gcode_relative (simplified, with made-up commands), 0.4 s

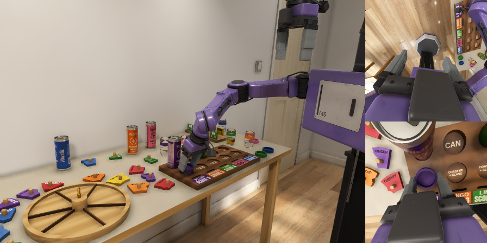R 611 -174 51, 19 -32 -93, -87 -50 0, 54. L 411 102 476, 0 0 -100, 0 -100 0, 94. Base. Camera 872 734 466, -24 -94 -25, -97 24 4

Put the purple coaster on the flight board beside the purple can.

T1 G91 G1 X-1.0 Y0.2 Z-6.0 A0.0 B0.0 C0.0 S48.6
